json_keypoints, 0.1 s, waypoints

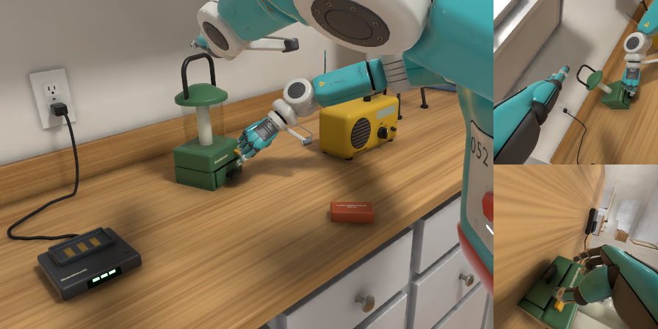R 376 -383 59, 60 -30 -74, 45 89 0, 30, tips 10 4 82, 10 58 83, 4 29 49, -7 26 44, -14 26 39. L 370 -166 271, 16 -46 -88, -29 83 -48, 19, tips 37 -69 49, 18 -94 64, 2 -101 67, -11 -95 64, -26 -80 58. Camera 280 430 390, 11 -92 -39, -99 -9 -7
{"right": {"points": [304.6, -346.2, 148.4, 364.7, -404.7, 59.0, 387.4, -360.3, 59.1], "thumb": [10.2, 3.6, 82.2], "index": [10.3, 57.8, 82.7], "middle": [4.1, 29.0, 49.0], "ring": [-6.7, 26.5, 43.7], "little": [-13.7, 26.0, 39.4]}, "left": {"points": [351.2, -111.0, 376.1, 364.4, -149.6, 261.6, 375.7, -182.0, 280.5], "thumb": [36.7, -68.6, 49.1], "index": [17.7, -94.3, 64.3], "middle": [2.5, -101.0, 66.9], "ring": [-11.2, -95.1, 64.3], "little": [-26.2, -79.7, 58.1]}}

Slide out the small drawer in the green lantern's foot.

{"right": {"points": [304.0, -346.5, 138.8, 364.4, -405.0, 49.6, 386.8, -360.4, 49.5], "thumb": [10.3, 3.5, 82.2], "index": [10.3, 58.0, 82.7], "middle": [4.1, 29.0, 49.3], "ring": [-6.8, 26.5, 43.9], "little": [-14.2, 25.6, 39.6]}, "left": {"points": [351.3, -111.6, 375.7, 364.6, -150.2, 261.1, 375.9, -182.7, 280.1], "thumb": [37.4, -68.3, 49.9], "index": [17.8, -94.0, 64.0], "middle": [2.5, -100.8, 67.1], "ring": [-11.1, -94.9, 64.5], "little": [-26.2, -80.9, 56.1]}}
